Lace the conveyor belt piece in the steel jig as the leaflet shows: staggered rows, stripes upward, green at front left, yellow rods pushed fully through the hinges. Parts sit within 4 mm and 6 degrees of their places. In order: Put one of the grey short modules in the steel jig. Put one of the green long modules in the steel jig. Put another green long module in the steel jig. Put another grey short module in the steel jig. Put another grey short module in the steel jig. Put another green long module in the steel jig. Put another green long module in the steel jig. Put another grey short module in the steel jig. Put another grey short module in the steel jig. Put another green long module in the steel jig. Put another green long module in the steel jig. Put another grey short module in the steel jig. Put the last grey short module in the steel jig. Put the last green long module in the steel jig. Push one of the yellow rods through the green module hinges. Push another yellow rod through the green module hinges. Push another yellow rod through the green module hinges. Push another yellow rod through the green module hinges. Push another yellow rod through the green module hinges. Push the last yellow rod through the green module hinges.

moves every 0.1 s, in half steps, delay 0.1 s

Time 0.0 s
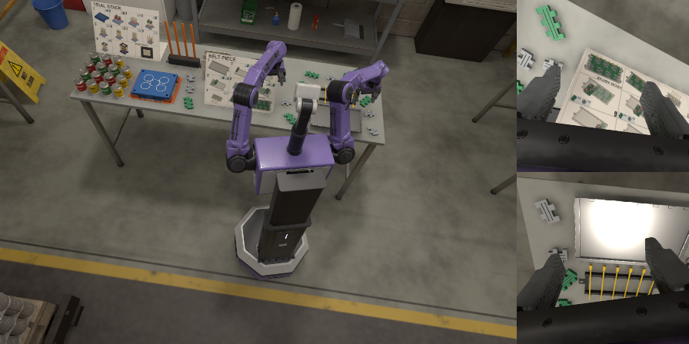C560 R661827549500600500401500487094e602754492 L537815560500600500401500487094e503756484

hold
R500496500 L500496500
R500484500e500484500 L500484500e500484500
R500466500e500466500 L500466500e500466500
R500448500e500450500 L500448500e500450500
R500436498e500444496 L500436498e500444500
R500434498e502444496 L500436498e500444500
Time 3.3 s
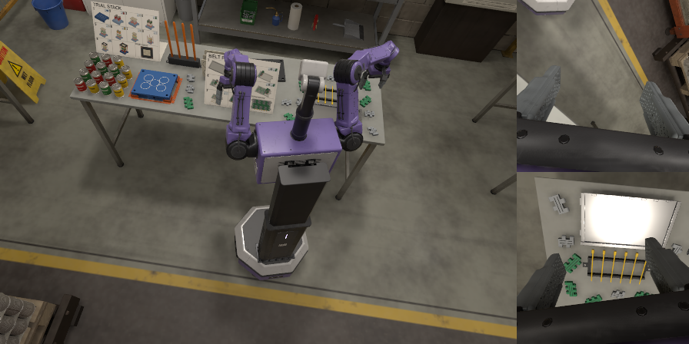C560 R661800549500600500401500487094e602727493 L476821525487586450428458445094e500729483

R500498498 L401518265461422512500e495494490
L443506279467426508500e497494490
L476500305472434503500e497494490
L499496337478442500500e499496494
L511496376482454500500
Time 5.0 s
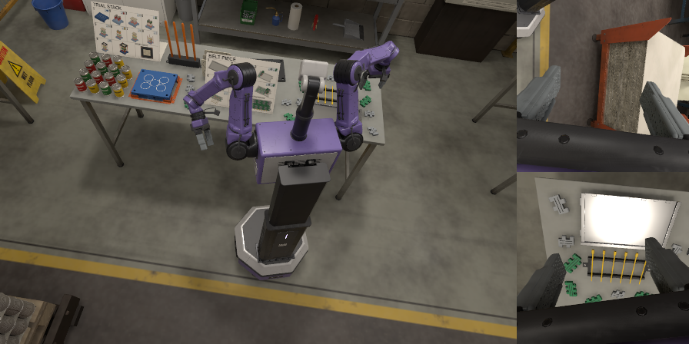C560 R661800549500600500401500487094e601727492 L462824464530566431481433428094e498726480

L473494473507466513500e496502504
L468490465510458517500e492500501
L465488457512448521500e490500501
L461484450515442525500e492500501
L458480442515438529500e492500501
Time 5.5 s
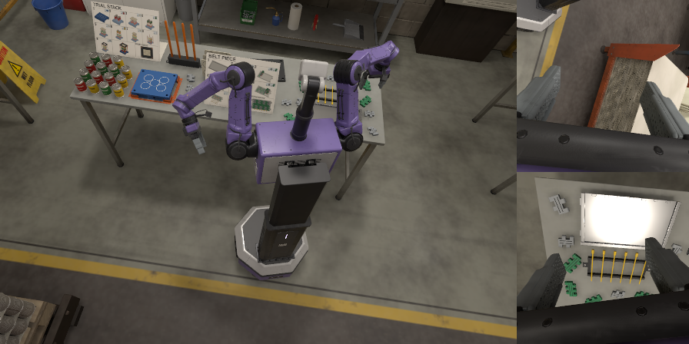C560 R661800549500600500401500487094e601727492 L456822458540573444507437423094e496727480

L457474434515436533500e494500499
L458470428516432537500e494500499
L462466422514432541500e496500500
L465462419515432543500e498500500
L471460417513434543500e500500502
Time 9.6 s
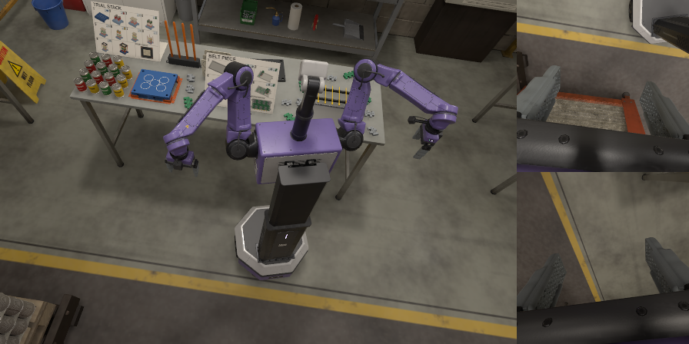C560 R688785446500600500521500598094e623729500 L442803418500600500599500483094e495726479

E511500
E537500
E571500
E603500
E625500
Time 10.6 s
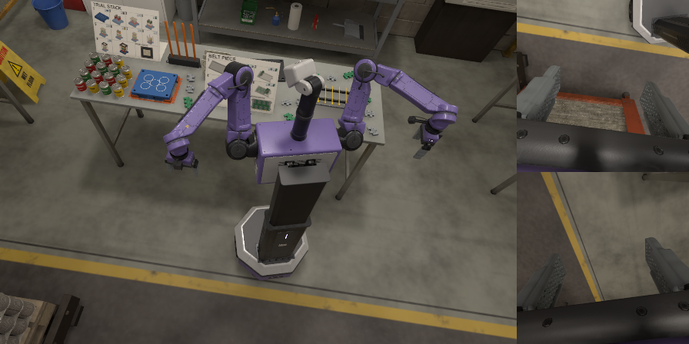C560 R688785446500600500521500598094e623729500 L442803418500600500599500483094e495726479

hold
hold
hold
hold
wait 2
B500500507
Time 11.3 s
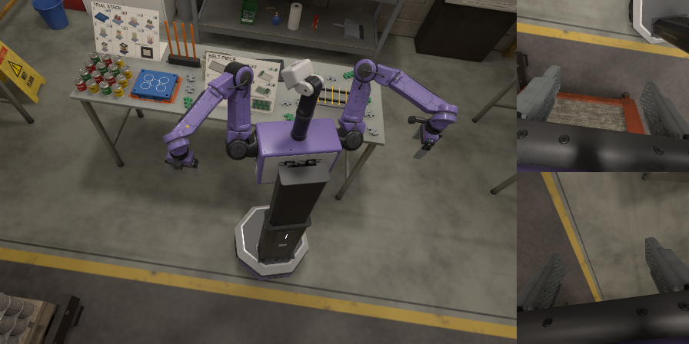C560 R688785446500600500521500598094e623729500 L442803418500600500599500483094e495726479

B500500518
B500500532
R499498501 L499500499 B500500545
B500500556
L500502497 B500500565
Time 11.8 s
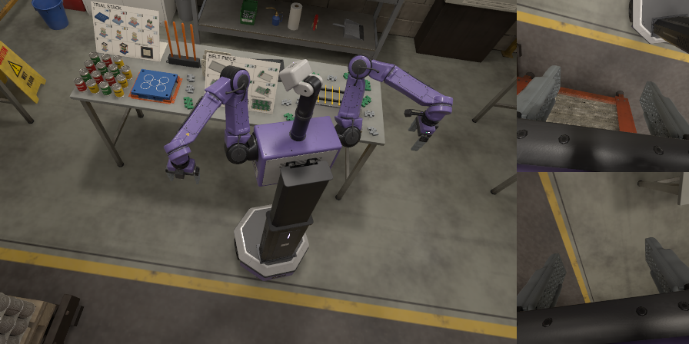C560 R686785460500600500511500599094e618729505 L445802406500600500600500493094e492726474

R498500501 B500500572
B500500577
L501500497 B500500579
L499500498500498500500 B500500579
B500500576
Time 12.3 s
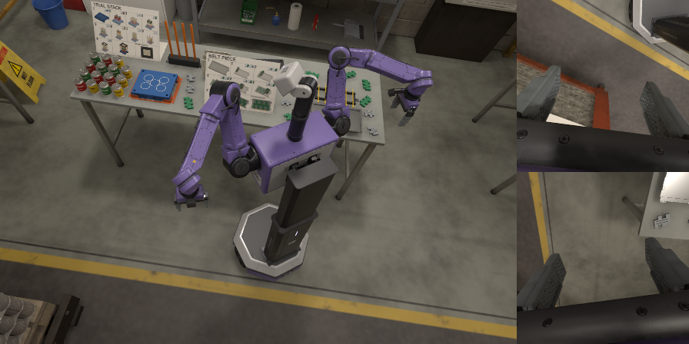C560 R675785493500600500484500599094e598729518 L457803376500600500598500520094e484726455

R500500500 B500500571
B500500564
B500500556
B500500545
R502500500 L500498502 B500500532
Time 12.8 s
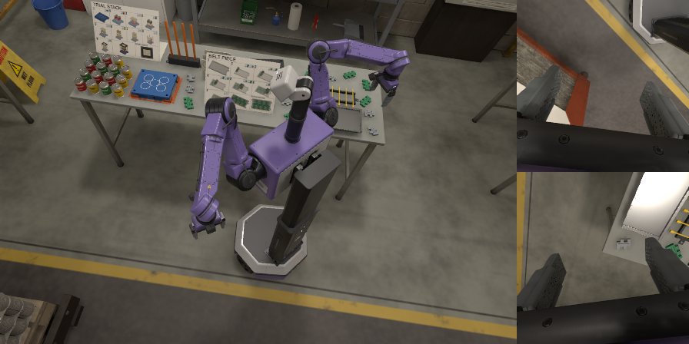C560 R658785518500600500461500592094e576729525 L473803353500600500590500544094e481726436

L500498502500502500500 B500500518
B502500509
R504500497 L500500502 B508500513
R502500500 B519500528
R494500503 B530501545
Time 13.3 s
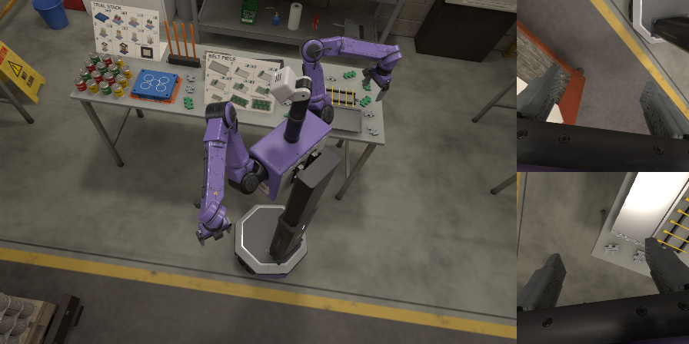C560 R652785525500600500455500589094e568729526 L479802349500600500587500549094e481726431

R487498508 B539502559
L490502505 B545503568
R490498504 B547503571
B547503569
L504500494 B543503564
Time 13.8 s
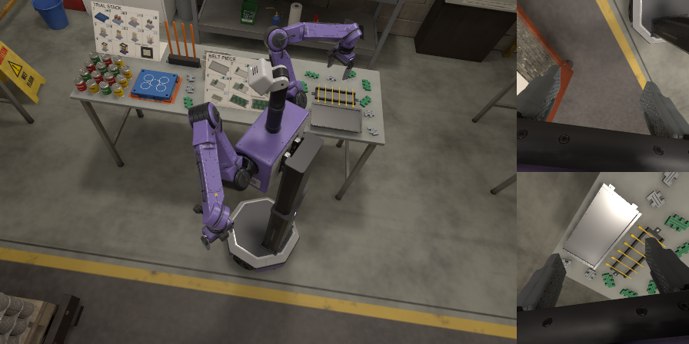C560 R610785559500600500436501577094e533729539 L482803347500600500574500567094e468726427

B537502555
R505500497 B527501540
L502500498 B517501523
L504500499
R513500497 L506500499
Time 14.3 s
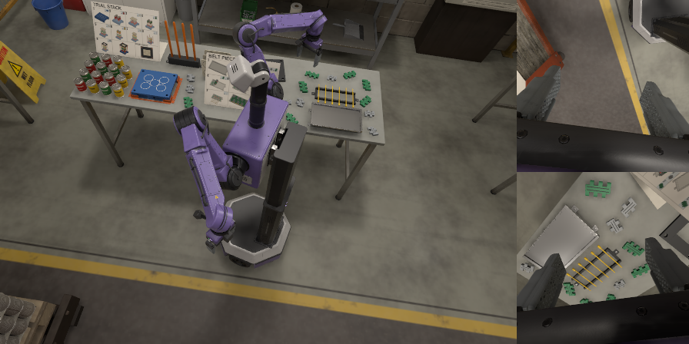C560 R579785574501600500425501566094e502729544 L484803346500600500563500578094e458726422

R511500496
hold
hold
hold
hold
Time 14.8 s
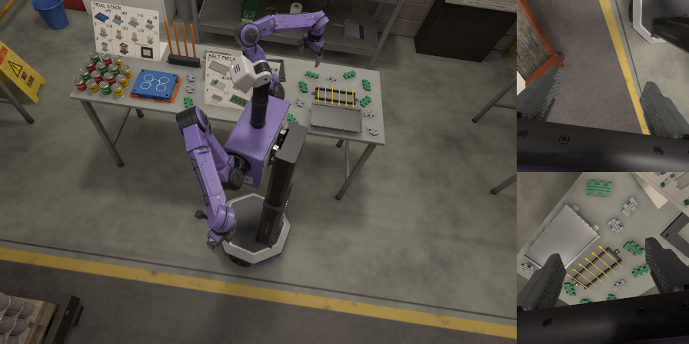C560 R581785574500600500425500566094e502729544 L485803346500600500563500578094e457726422

hold
hold
hold
hold
hold
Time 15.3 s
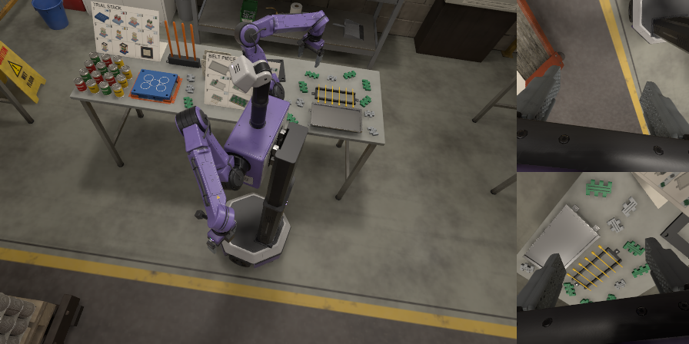C560 R581785574500600500425500566094e502729544 L485803346500600500563500578094e457726422

E497500
E484500
E461500
E432501
E404501
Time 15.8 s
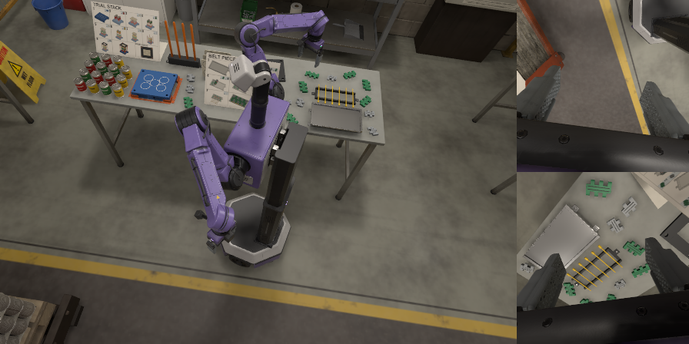C560 R581785574500600500425500566094e502729544 L485803346500600500563500578094e457726422

E378502
E356502
E339503
E328503
E323503
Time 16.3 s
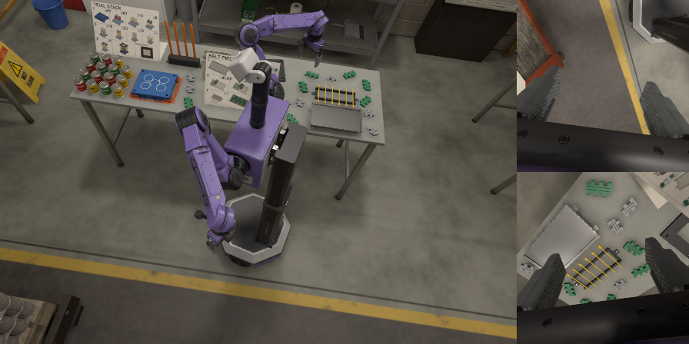C560 R581785574500600500425500566094e502729544 L485803346500600500563500578094e457726422

E324503
E331503
E344502
E363502
E387502
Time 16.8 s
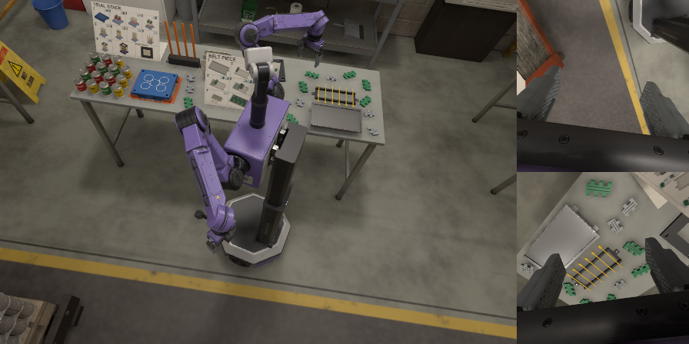C560 R581785574500600500425500566094e502729544 L485803346500600500563500578094e457726422

E414501
E445501
hold
hold
hold
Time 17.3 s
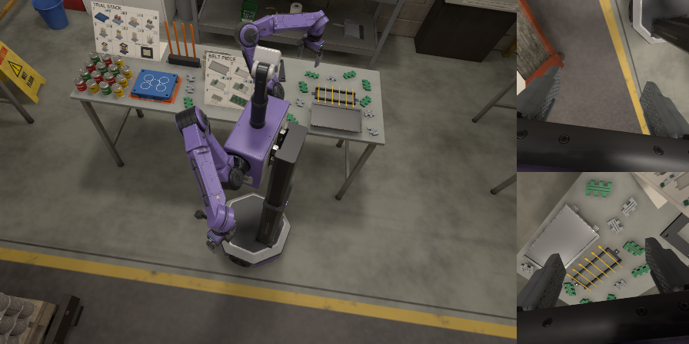C560 R581785574500600500425500566094e502729544 L485803346500600500563500578094e457726422

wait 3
R496500501
R480506511
R457510524
R431516537
R412520544e445528481
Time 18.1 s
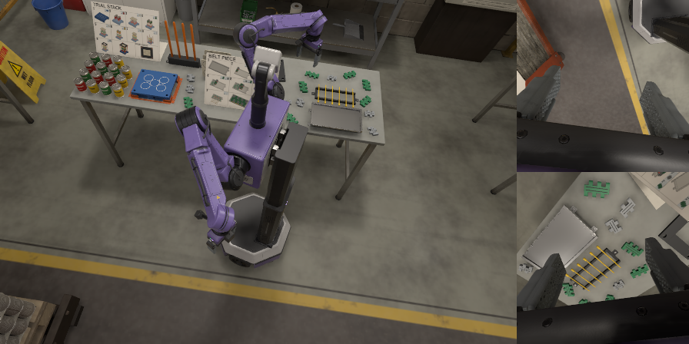C560 R577786576500600500425500566094e498731542 L485803346500600500563500578094e457726422

R403522548500504500500e443532478
R399522549501506502460e444532475
R399522547501510502460e449530470
R398522545501512502460e453530469
R396522544501514502461e458530467
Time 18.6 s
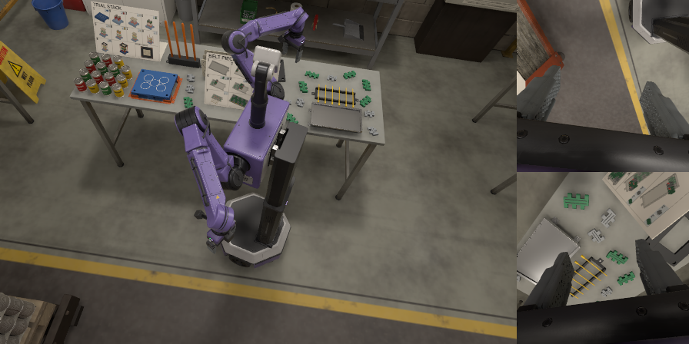C560 R558790585501600500427501568058e489736538 L485803346500600500563500578094e457726422

R396522544501516502500e463528468
R394522544501516502500e467524469
R396522544501516502500e472522472
R396520544501518502500e475522475
R396520544501520502500e478522479
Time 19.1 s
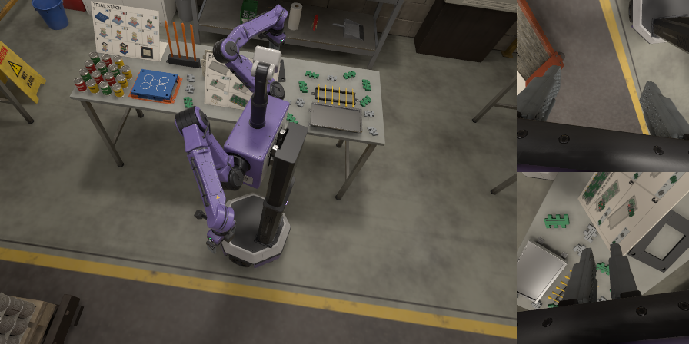C560 R536795594501600500435501576019e480742531 L485803346500600500563500578094e457726422

R395520542501522502500e481520484
R393520542501524502500e482518488
R393522542501524502500e483518492
R393522542501524502500e486516495
R392522538501524502500e487516497
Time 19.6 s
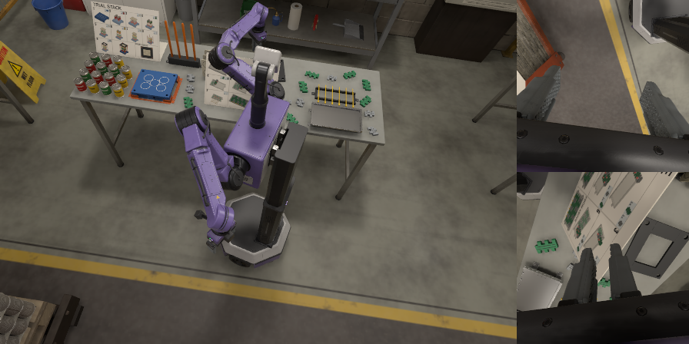C560 R514799603500600499448501585019e476747528 L485803346500600500563500578094e457726422

R394524536501524502500e487516499
R391524533502522501500e487518499
R392526528502520501500e488520501
R390528522501516502500e488520501
R389530519501514502500e488520503
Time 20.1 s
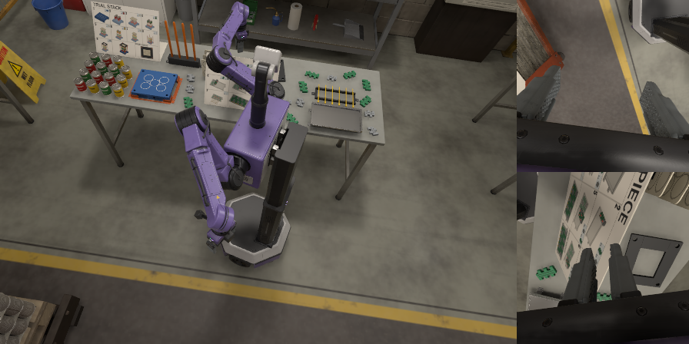C560 R492805610500600500463500593019e473751528 L485803346500600500563500578094e457726422

R390532512501512502500e488520503
R389534510501512502500e488522503
R392538505501512502500e486526504
R393542501501512502500
R396548498500512500500
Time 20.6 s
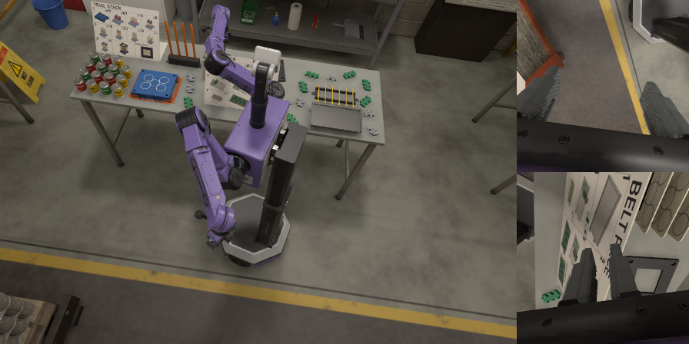C560 R466813613500600500473500596019e470757529 L485803346500600500563500578094e457726422

R398552496500514500500
R401558493501516502500e483540506
R407564491502518501500
R413572492502516501500
R422580493501516502500
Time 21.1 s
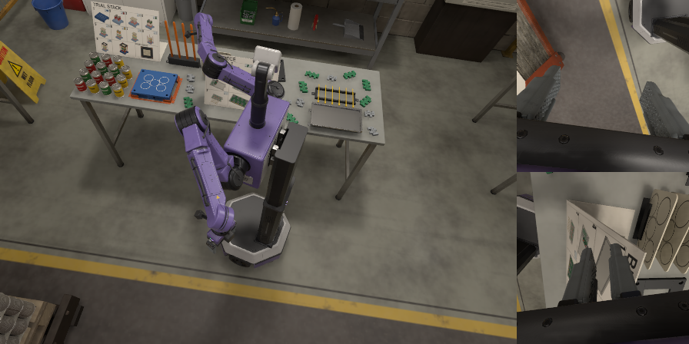C560 R445825611501600500484500599019e467765531 L485803346500600500563500578094e457726422

R432590499501516502500
R441596505501516502500e488558526
R449602509501516502500e489566530
R455606512501516502500
R462608514501516502500
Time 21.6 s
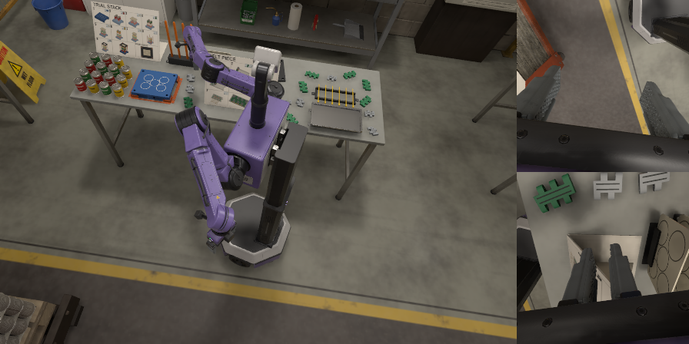C560 R433842611500600500494500600019e465774535 L485803346500600500563500578094e457726422

R469608516502516501500
R473608517502516501500
R478604518502514499500e509570543
R484590517501512502500e513564540
R487570514501510502500e512556532
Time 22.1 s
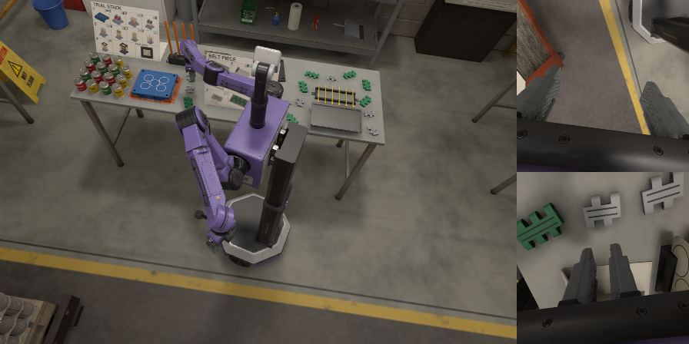C560 R425867614501600500507500600019e466791546 L485803346500600500563500578094e457727422

R492540510e508532523
R497520505
hold
hold
hold
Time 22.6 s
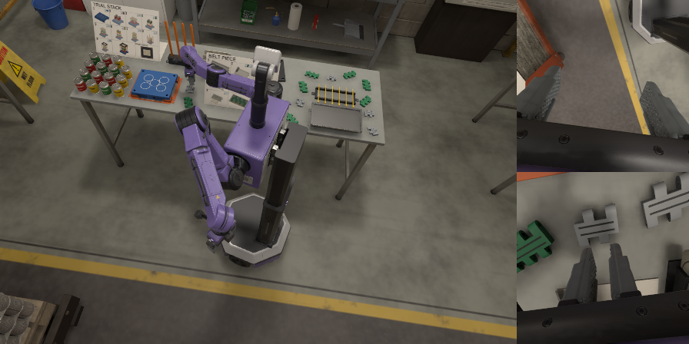C560 R424874616500600500510500599019e467795548 L485803346500600500563500578094e457726422

hold
R504516501
R509532502
R511544501
R509544502500498500500
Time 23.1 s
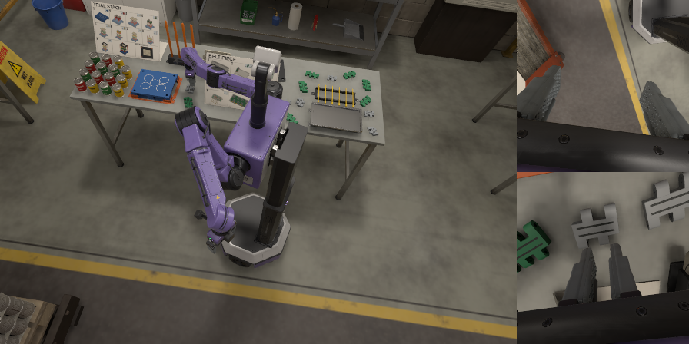C560 R425877616500600500510500599019e467796548 L485803346500600500563500578094e457726422

R507540502
R504536501
R502532501
R502528499
R500520500
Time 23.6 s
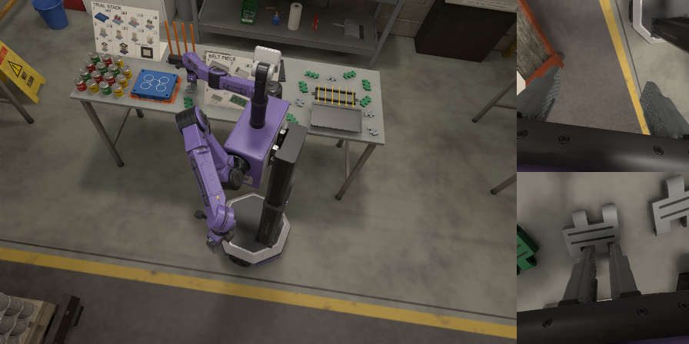C560 R426885616500600500509500600019e469800550 L485803346500600500563500578094e457726422

hold
hold
hold
R502500499500500500481
hold
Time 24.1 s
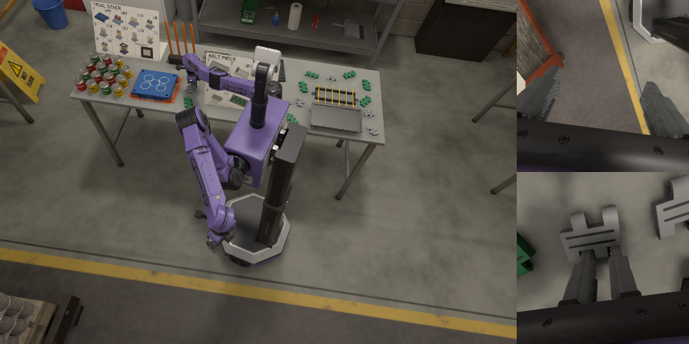C560 R426887616500600500509500600015e470802551 L485803346500600500563500578094e457726422

hold
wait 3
R498476501
R498446501
R498410499e481450474
R501384498
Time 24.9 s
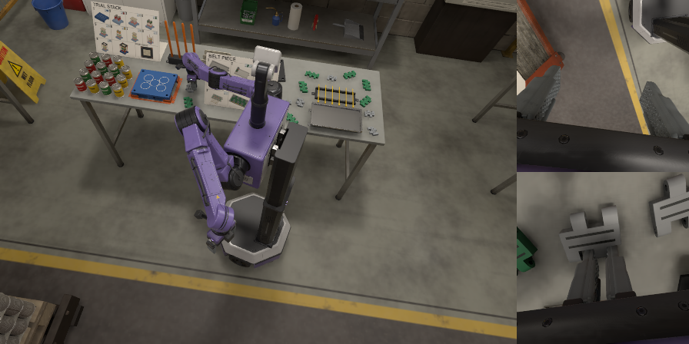C560 R426882617499600500509500600013e468797549 L485803346500600500563500578094e457726422

R501368498499502498500
R502360499
R500360500e500424484
R501360502e505428486
R500360500e508432492
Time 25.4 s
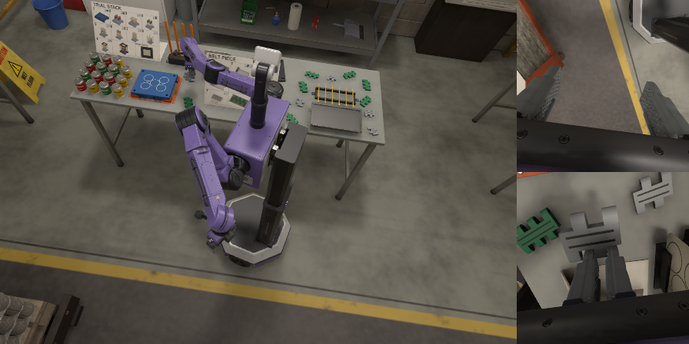C560 R426858616500600500510500600013e466784545 L485803346500600500563500578094e457726422

R500358500e514432496
R502358499
R506358500
R518362499500502500500
R537370499e522432490
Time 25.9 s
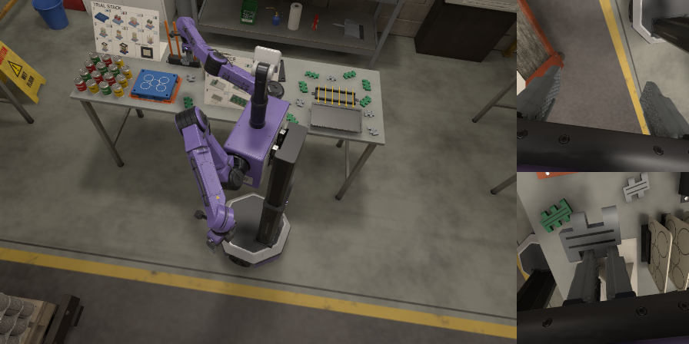C560 R426828616500600500510500600013e469770544 L485803346500600500563500578094e457726422

R568388499e518436475
R595410498e515442463
R619442496e511452454
R633468496e506462453
R639486495e503474458
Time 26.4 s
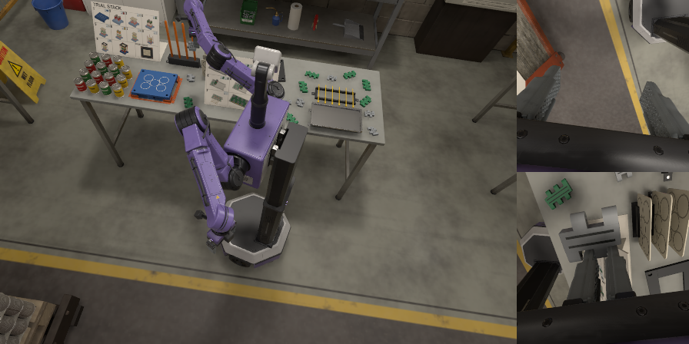C560 R443805616499600500511500599013e473755536 L485803346500600500563500578094e457726422

R642496496e504480468
R642500496e504484476
R644502496e505486486
R644500496499502498500e507488496
R644502496e507490504
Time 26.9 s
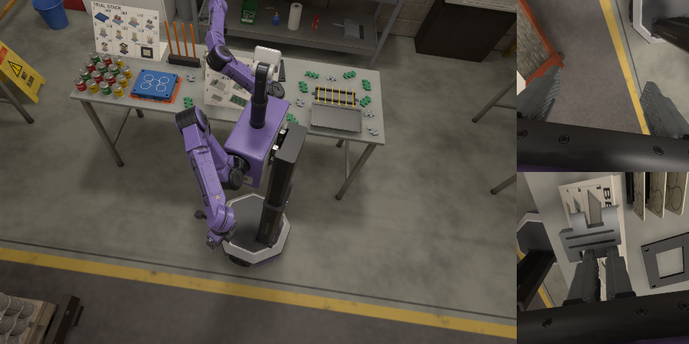C560 R470803615499600500511500599013e474751531 L485803346500600500563500578094e457726422

R642502496e510490514
R642502496e512490522
R644502496e514490529
R644500498e516492537
R644500496e520490544
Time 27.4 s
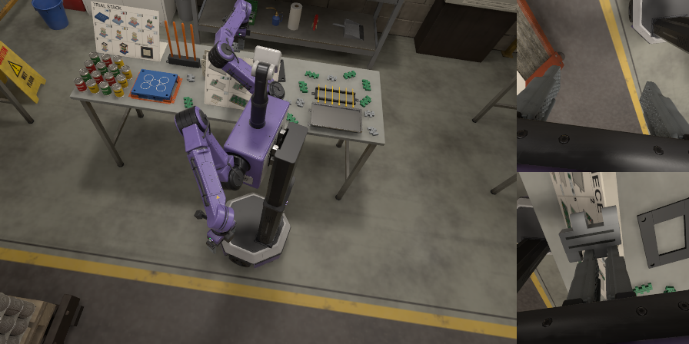C560 R502804615499600500512500599013e477748536 L485803346500600500563500578094e457726422

R644500496e526490551
R644502496e532490558
R644502498e537492563
R644502496e542492568
R644504496e549494570
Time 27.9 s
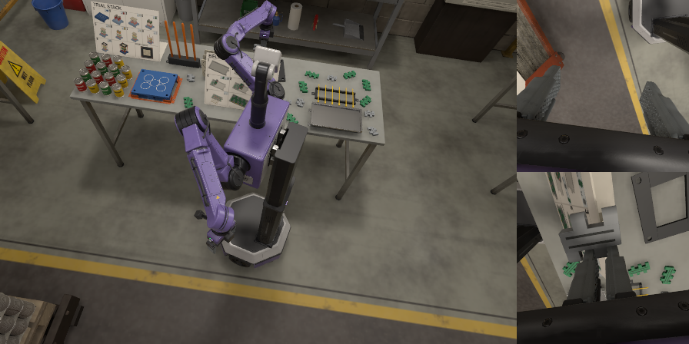C560 R532804614499600500512500599013e484746548 L485803346500600500563500578094e457726422

R643510492501502498500e554496571
R642516488e560498571
R640526480e562504571
R637536477e566508570
R631548470e565514568
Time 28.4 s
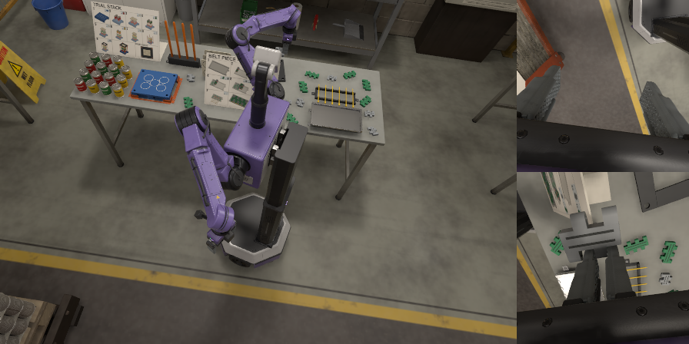C560 R561807612499600500512500599013e497745563 L485803346500600500563500578094e457726422

R625558465e567518565
R617570457e568524561
R610578453499502498500e568528557
R600588447e567532553
R591592445e569534550
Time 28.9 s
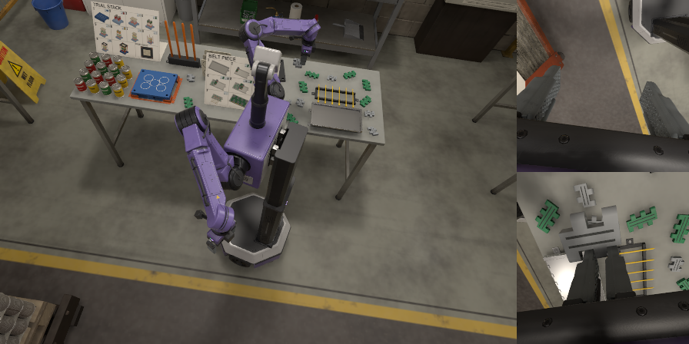C560 R586820604499600500513500599013e512749575 L485803346500600500563500578094e457726422

R586598442e568536546
R582600441e573540543
R579602440e578544540
R579602440e584548536
R578604441e587554531
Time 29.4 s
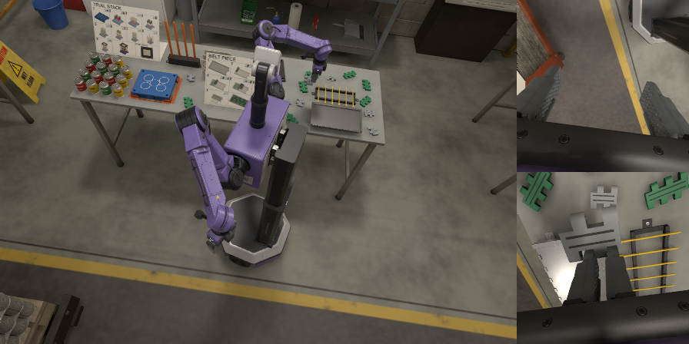C560 R603841592499600500513501599013e528758585 L485803346500600500563500578094e457726422

R576606441
R569606447
R560604453501502496500
R541590469
R524572481
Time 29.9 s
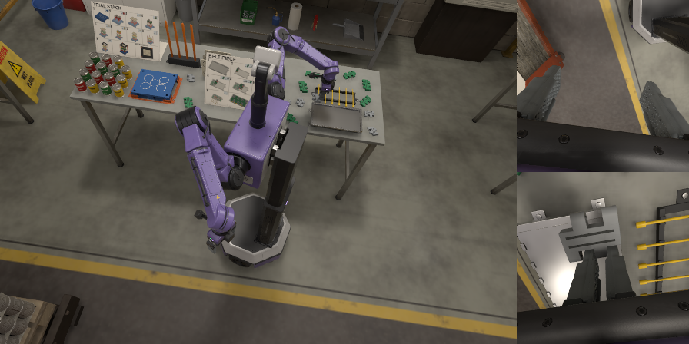C560 R618863581499600500514500599013e546770589 L485803346500600500563500578094e457726422

R512542491
hold
hold
hold
hold
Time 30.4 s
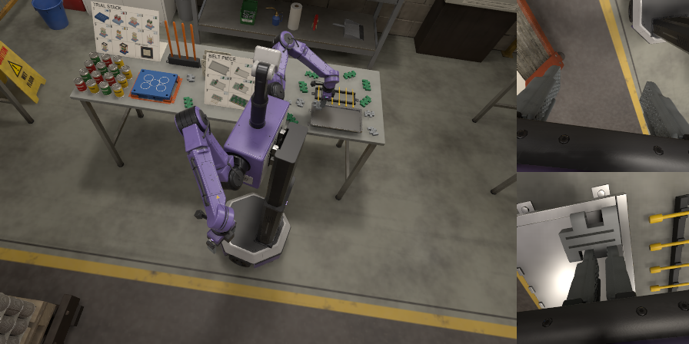C560 R620871579500600500514500599013e548772589 L485803346500600500563500578094e457726422

R500500500
R502502499
R506504498
R510506497500498500500
R512508497
R512508499
R512508499500498500500
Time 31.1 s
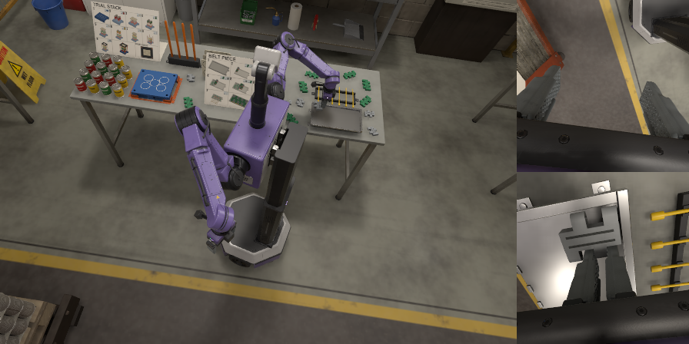C560 R621872579500600500514500599013e550774589 L485803346500600500563500578094e457726422

R508510500
R504512499
R501512502
R501512502
R499510504
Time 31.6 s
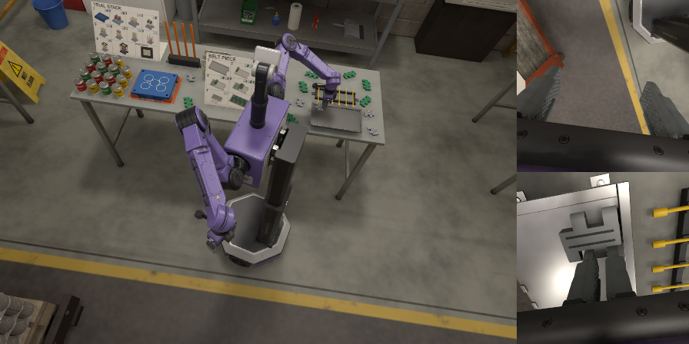C560 R623874579500600500513500599013e551775589 L485803346500600500563500578094e457726422

R499508504
R497506505
R495508503
R494510502
R496510501
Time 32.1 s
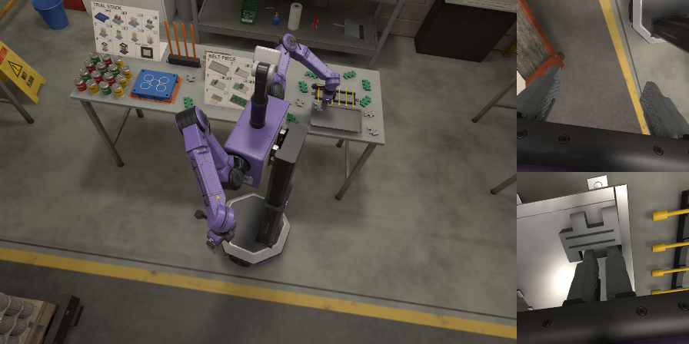C560 R622876580500600500513500599013e552776589 L485803346500600500563500578094e457726422

R498508501
hold
hold
hold
R500500500500500500510
R500500500500500500507
